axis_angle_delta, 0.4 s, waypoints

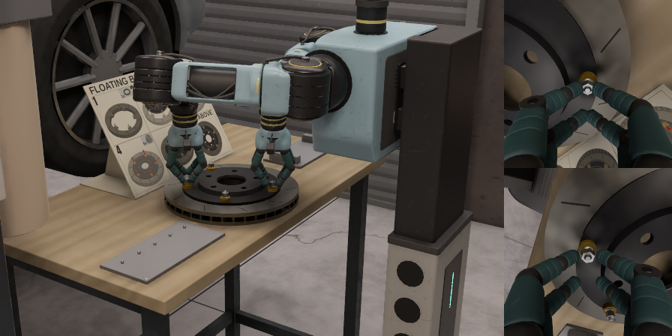R 302 -33 913, 5 -9 -99, 88 47 0, 18, tips 19 -17 131, 19 17 131, -19 17 131, -19 -17 131. L 488 64 914, 7 -8 -99, 76 65 0, 6, tips 18 11 130, 19 -12 130, -19 -6 128, -19 4 128. Base. Camera -565 1375 1546, 52 -78 -35, -84 -55 0

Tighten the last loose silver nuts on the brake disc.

right position: 0.8 1.2 0.0; rotation: 0.00 0.00 1.00 47.7; gripper: 1.8; thumb: 0.0 0.1 0.0; index: 0.0 0.0 0.0; middle: 0.0 -0.1 0.0; ring: 0.0 0.0 0.0
left position: -1.6 -0.3 0.0; rotation: 0.00 0.00 -1.00 55.9; gripper: 0.0; thumb: 0.0 -2.0 -1.1; index: 0.0 3.0 -1.8; middle: 0.0 2.3 -1.5; ring: 0.0 -2.3 -1.5
base: 0.0 0.0 0.0
